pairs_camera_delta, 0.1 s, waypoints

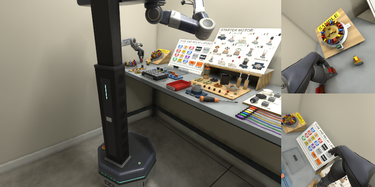R 414 -497 1190, 1 92 40, 50 -35 79, 96, tips 15 -12 123, 21 106 124, 4 106 125, -13 107 122, -28 104 102. L 7 -387 1739, 5 89 46, -66 38 -65, 1, tips 15 -36 125, 16 -60 126, 6 -44 69, -10 -40 61, -21 -40 55. Base. Camera 1267, -1 -91 -40

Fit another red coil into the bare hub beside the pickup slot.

R: position x=-1 y=+0 z=+0 rotation rx=+0.0 ry=+0.0 rz=-0.1 | L: position x=-5 y=-38 z=-23 rotation rx=-0.2 ry=+0.8 rz=+0.1 grip=-1 thumb thumb_x=+1 thumb_y=-10 thumb_z=-3 index index_x=+1 index_y=+9 index_z=-3 middle middle_x=+0 middle_y=+0 middle_z=-2 ring ring_x=+0 ring_y=+0 ring_z=-2 little little_x=+0 little_y=+0 little_z=-1 | base forward=+0 left=+0 turn_left=+0.0
